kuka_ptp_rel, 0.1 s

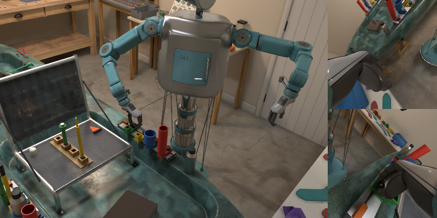R joints 7 57 -37 104 78 -46 -50, 325 -254 29, -1 0 -100, 37 93 0, 17, tips 7 29 123, 25 59 125, 6 64 125. L joints 28 87 -30 104 95 -69 -26, 363 459 246, -24 20 -95, -73 61 31, 40, tips 15 -19 124, 24 -74 125, 6 -74 126. Torso joints 466. Base. Camera 1652 123 1066, -82 -14 -55, -21 98 6

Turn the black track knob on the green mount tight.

R: PTP_REL {A1 -1.94, A2 0.05, A3 1.03, A4 1.61, A5 -5.02, A6 1.75, A7 7.25}
R: GRIP(1.7)
R: SET_thumb({thumb_x 1.2, thumb_y 0.2, thumb_z -0.2})
L: GRIP(39.7)
